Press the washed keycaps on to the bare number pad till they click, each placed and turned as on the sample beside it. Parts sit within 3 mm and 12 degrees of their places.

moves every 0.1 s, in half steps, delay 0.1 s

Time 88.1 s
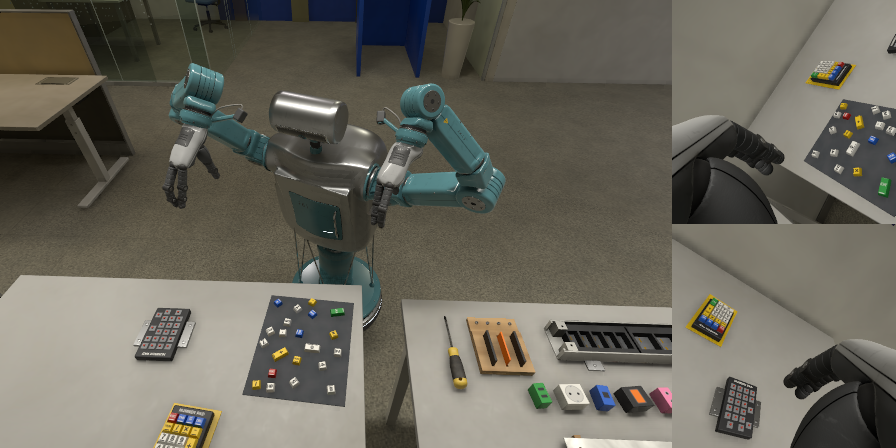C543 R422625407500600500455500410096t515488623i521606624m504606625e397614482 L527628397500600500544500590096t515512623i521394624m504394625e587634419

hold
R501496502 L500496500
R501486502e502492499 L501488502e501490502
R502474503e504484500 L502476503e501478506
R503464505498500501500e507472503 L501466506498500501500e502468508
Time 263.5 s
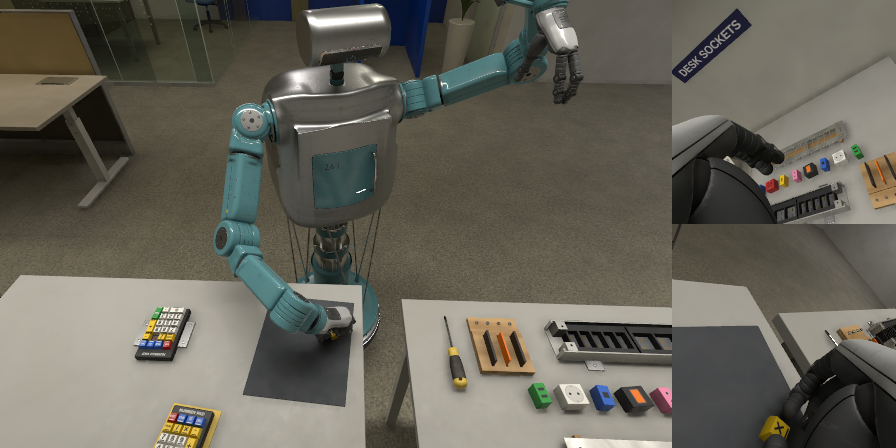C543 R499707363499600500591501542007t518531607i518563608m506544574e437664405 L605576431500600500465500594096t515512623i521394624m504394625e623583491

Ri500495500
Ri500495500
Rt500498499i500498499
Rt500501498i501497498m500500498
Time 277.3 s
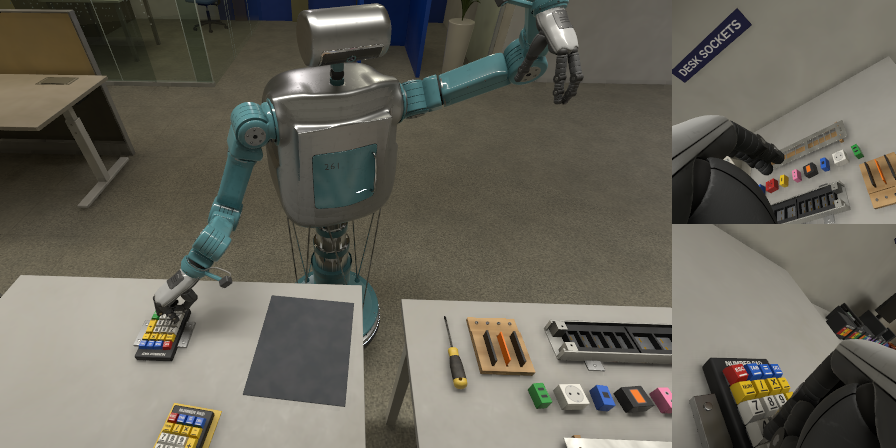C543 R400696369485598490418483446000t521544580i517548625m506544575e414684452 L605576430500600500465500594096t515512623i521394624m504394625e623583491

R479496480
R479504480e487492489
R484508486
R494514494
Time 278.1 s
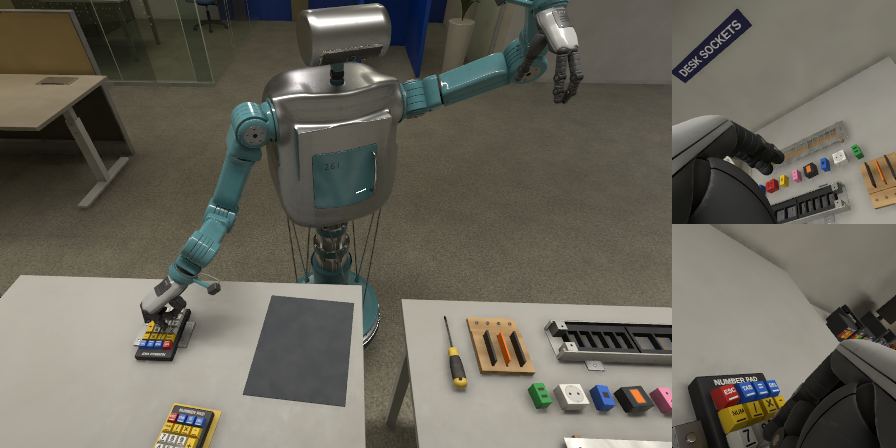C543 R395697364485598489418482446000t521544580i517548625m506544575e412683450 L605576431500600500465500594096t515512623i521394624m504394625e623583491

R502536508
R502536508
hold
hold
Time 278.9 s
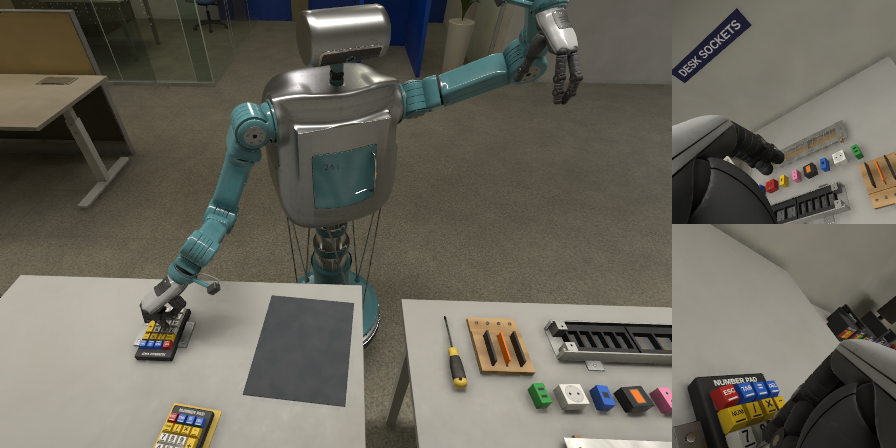C543 R395695364485598491418483446000t521544580i518546624m506544575e412683449 L604576430500600500465500594096t515512623i521394624m504394625e623583491

R479498480i500501500
R479504480i500501500
R486508485t500501500i500501500
R495514496
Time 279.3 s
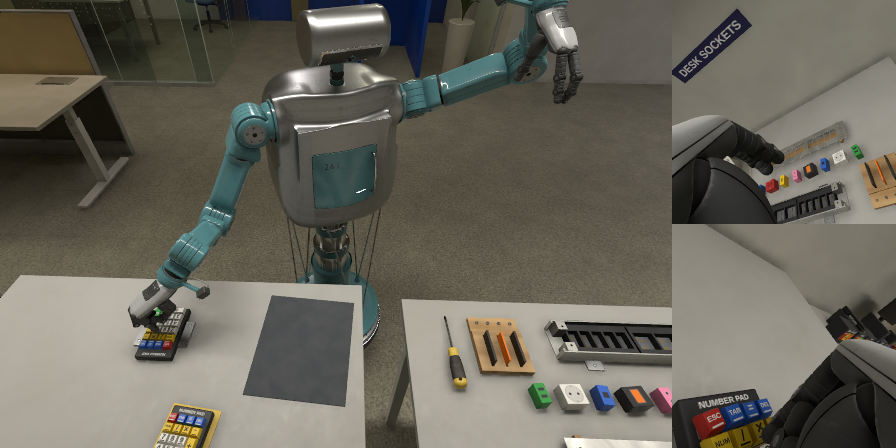C543 R390695360486599491418483446000t521543581i518545623m506544575e411681445 L604576430500600500465500594096t515512623i521394624m504394625e623583491

R502520503i500501500
R501526506e499504517
R501528506i500501500e499504517
R502534508e503506517
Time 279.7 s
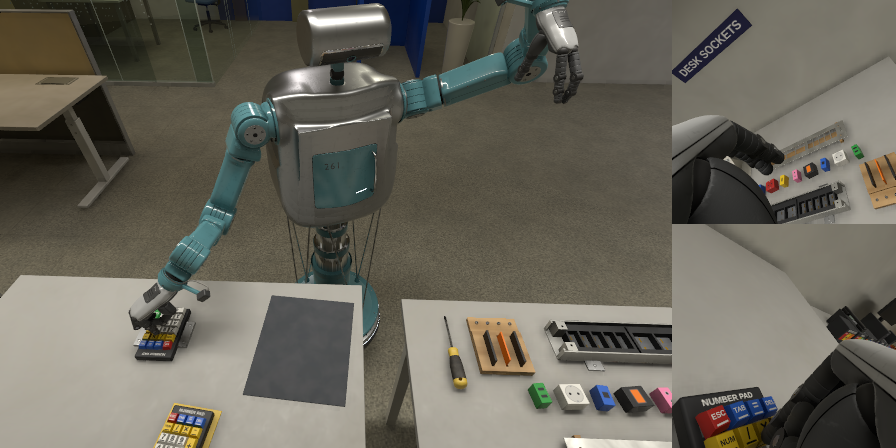C543 R390697360485598489418481446000t521543580i518544623m506544575e410682446 L605576431499600500465500594096t515512623i521394624m504394625e623583491

R501536506i499502501e504506514
R501536506
Ri499503501
Ri499504501
R500530504i499505501
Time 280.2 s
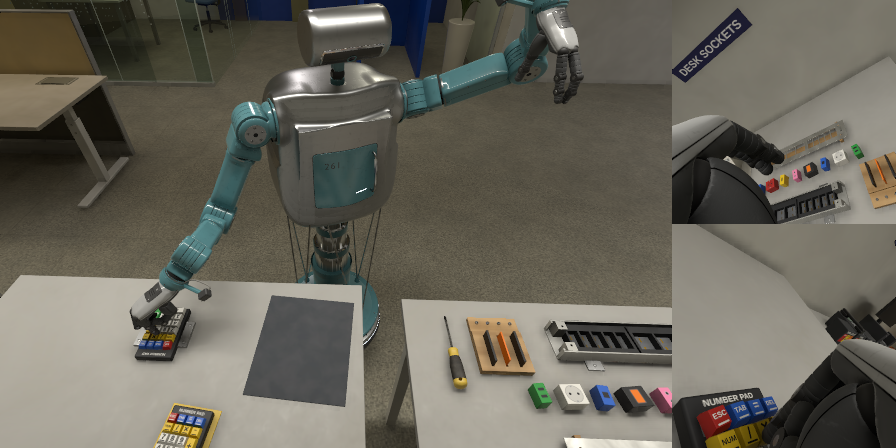C543 R390697360485598488418480446000t521544580i518545624m506544575e411682447 L605576431499600500465500594096t515512623i521394624m504394625e623583491

R498508501
R497484495i499504501
R503478486i499504501
R516482481i499502501
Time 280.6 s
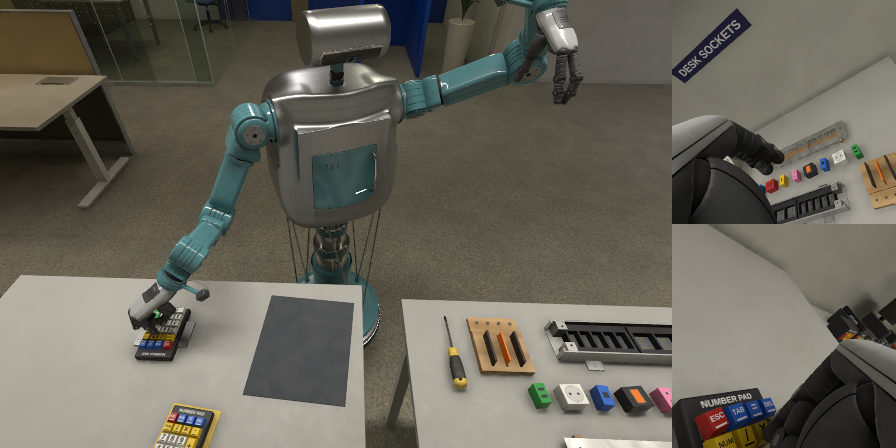C543 R390695359486598491418483446000t521544580i517546624m506544575e410681445 L604576430500600500465500594096t515512623i521394624m504394625e623583491

R524498478i500501500
R521504478i500501500
R512510486
R504514495
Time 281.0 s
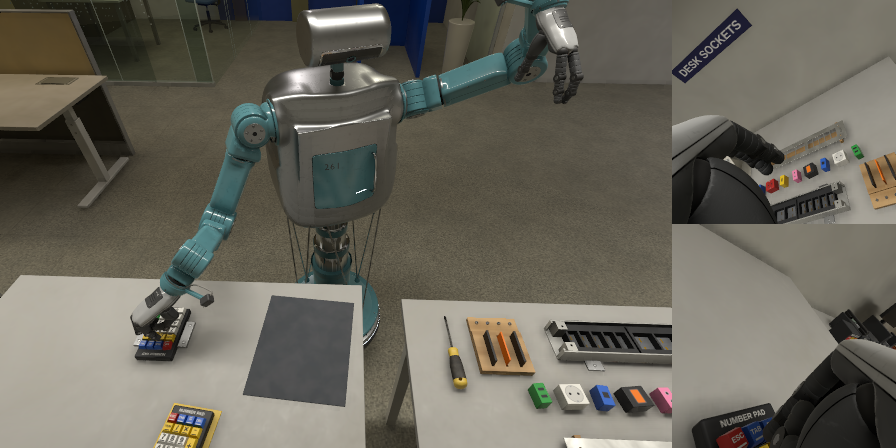C543 R394695355485599491418483446000t521544580i517547624m506544575e412681440 L605576430500600500465500594096t515512623i521394624m504394625e623583491

R501520502
R501526506
R502530508i499503501
R502538508
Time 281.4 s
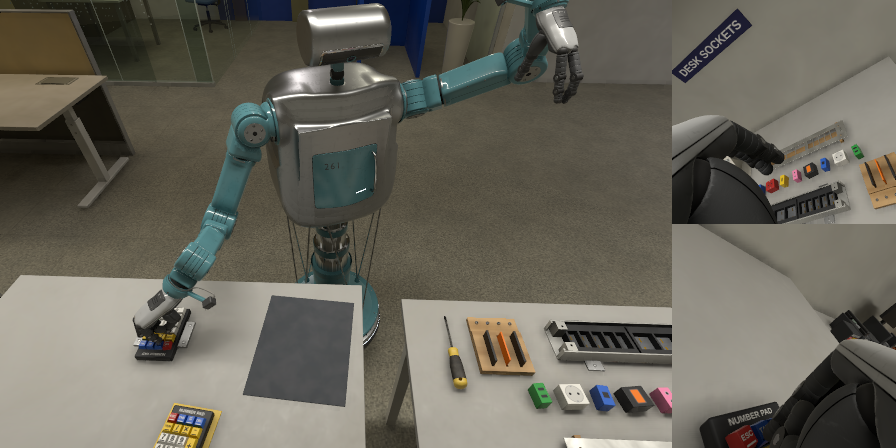C543 R395697355485598489418481446000t521544580i517547624m506544575e413681441 L605576431500600500465500594096t515512623i521394624m504394625e623583491

R502538508i499503501
hold
hold
hold
R498510501
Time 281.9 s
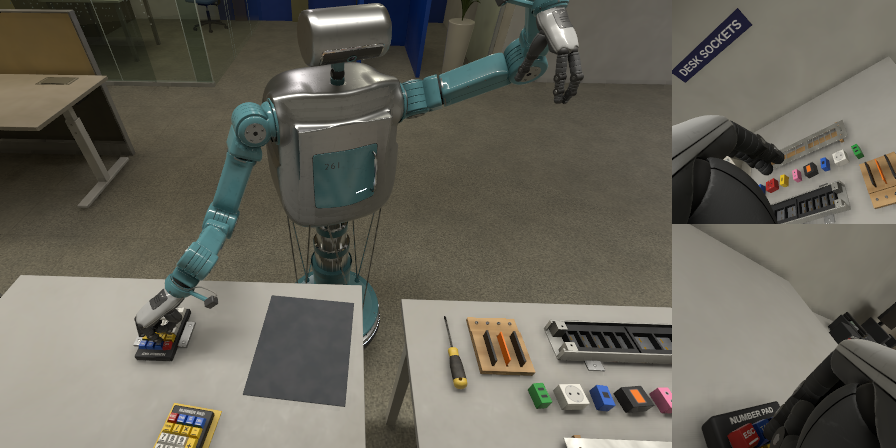C543 R395697355484598488418480446000t521544580i517549625m506544575e414682442 L605576431499600500465500594096t515512623i521394624m504394625e623583491

R491484501509500495500e487488482
R466470514516500483500i500501500
R446458538518500472500i500497499
R446448568514500477500
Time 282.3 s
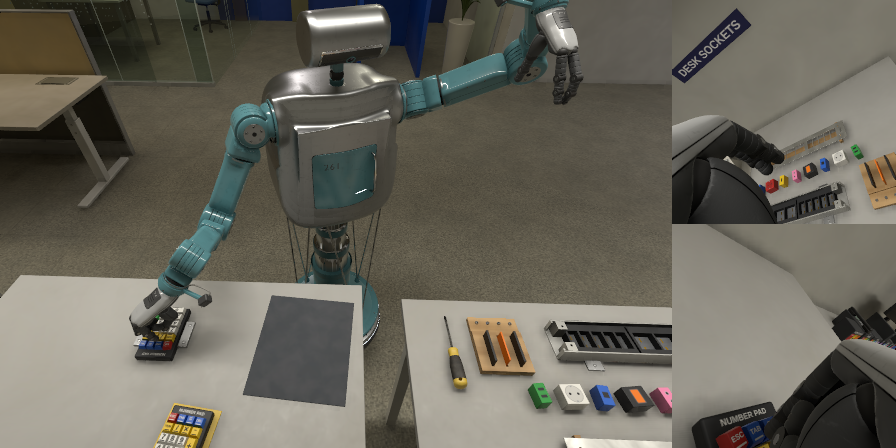C543 R392694356490599494417488445000t521544580i517550625m506544575e411680439 L604576430500600500465500594096t515512623i521394624m504394625e623583491

R455440584i500498500
R481452568
R508468544
R520478530
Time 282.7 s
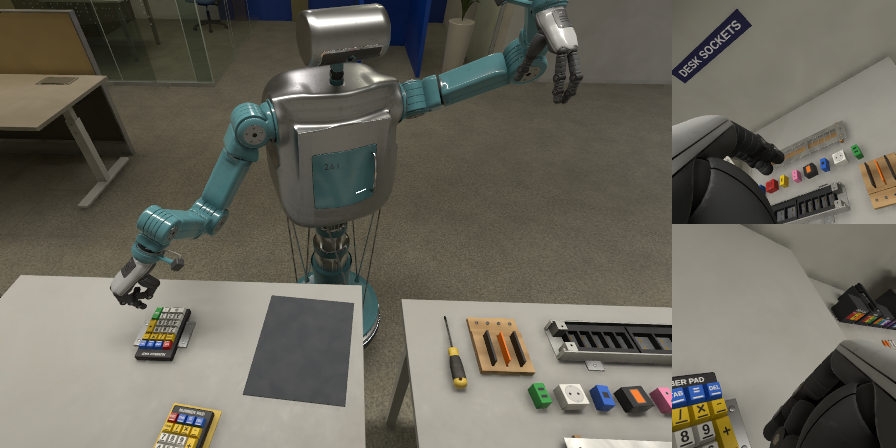C543 R384682372500600499417500445000t521544580i517548625m506543575e405678444 L604576431500600500465500594096t515512623i521394624m504394625e623583491

R518478526498500501500e468484520
R518478526e394432546
R522480529502500499500e385412542
R538478531e400398524
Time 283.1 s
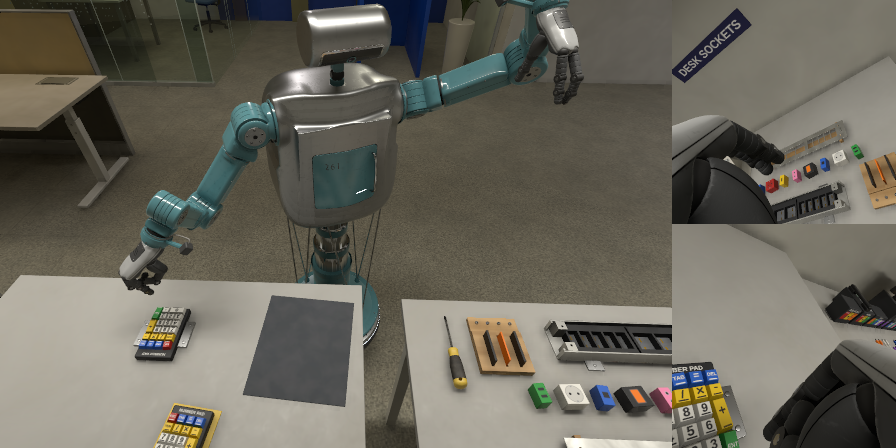C543 R388678377499600498417498445000t521544580i517548625m506543575e395673449 L605576430499600500465500594096t515512623i521394624m504394625e623583491

R556472531e408380507
R550480524e437402496
R523492512502500499500
hold
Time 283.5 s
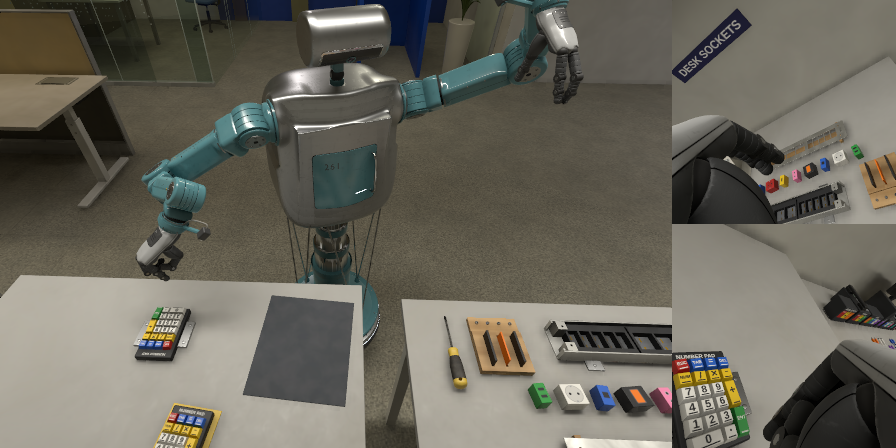C543 R397673383499600499417499445000t521544580i517548625m506543575e377651452 L605576431500600500465500594096t515512623i521394624m504394625e623583491

hold
hold
Rt500500504i499505501m500500501
Rt499496522i499521504m500502515
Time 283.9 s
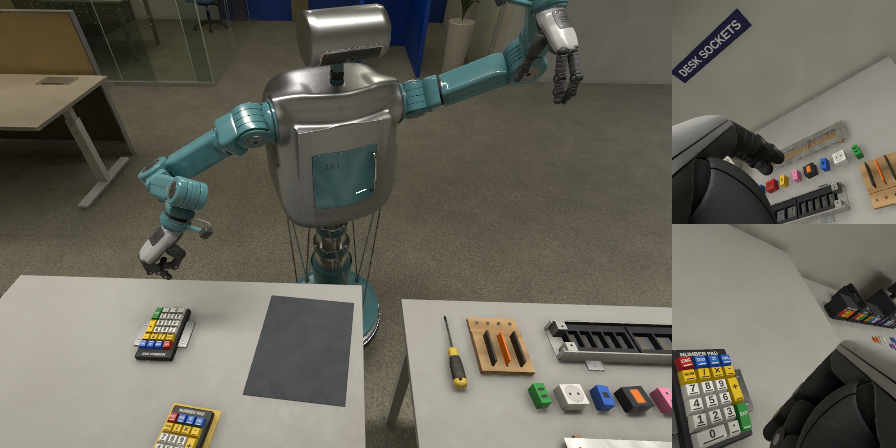C543 R398673384500600500417500445000t521544581i517548625m506543575e377650452 L605576431500600500465500594096t515512623i521394624m504394625e623583491

Rt496476540i500541503m499515536
Rt495453537i502545500m498547546
Rt496450519i505536495m499558532
Rm500541512
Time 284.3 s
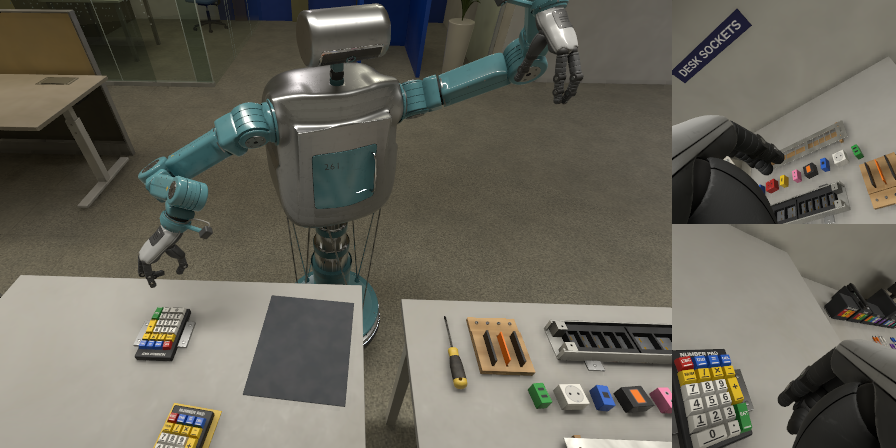C543 R398673383500600500417500445056t516512624i518593627m504573621e377650452 L605576431500600500465500594096t515512623i521394624m504394625e623583491

Rt499485498i503508498m500522501
Rt500494499
hold
hold
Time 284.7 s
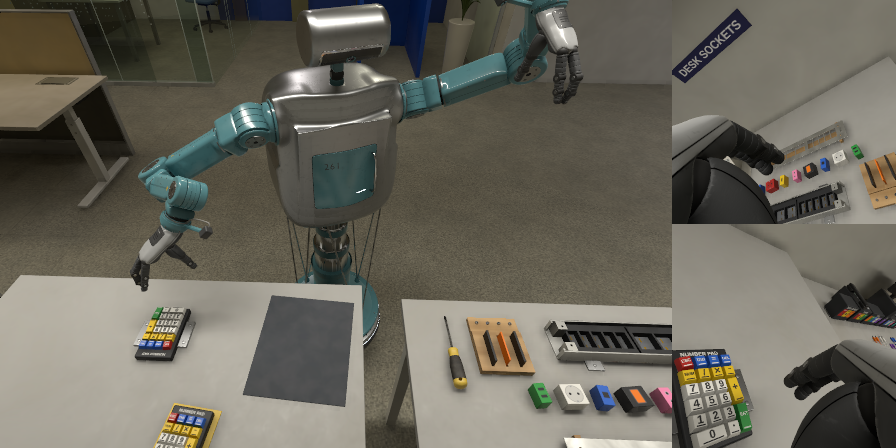C543 R398673383500600500417500445096t515488623i521606624m504606626e377650452 L605576431500600500465500594096t515512623i521394624m504394625e623583491

hold
hold
hold
hold
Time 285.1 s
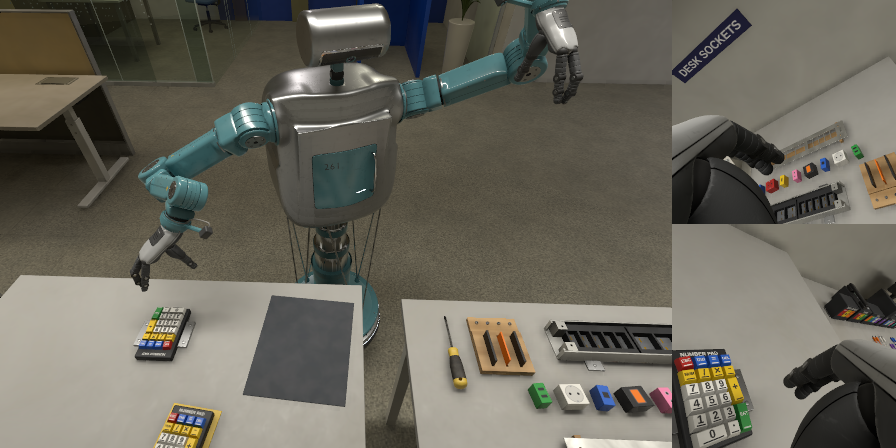C543 R398673383500600500417500445096t515488623i521606624m504606626e377650452 L605576431500600500465500594096t515512623i521394624m504394625e623583491

hold
hold
hold
hold
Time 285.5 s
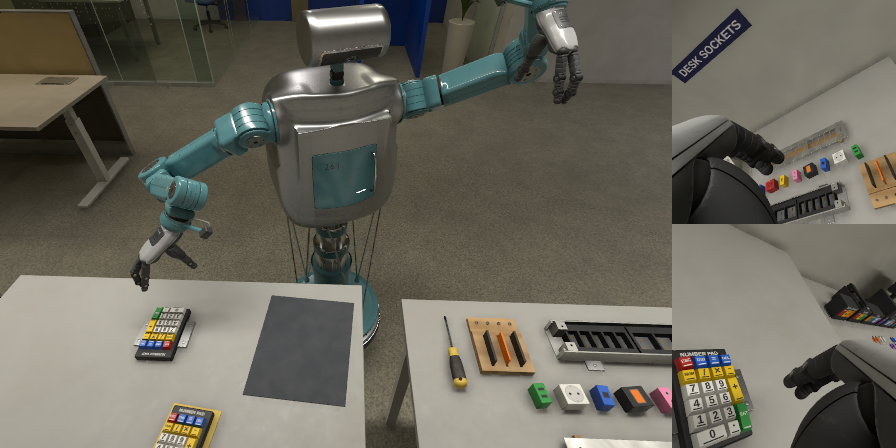C543 R398673383500600500417500445096t515488623i521606624m504606626e377650452 L605576431500600500465500594096t515512623i521394624m504394625e623583491

done
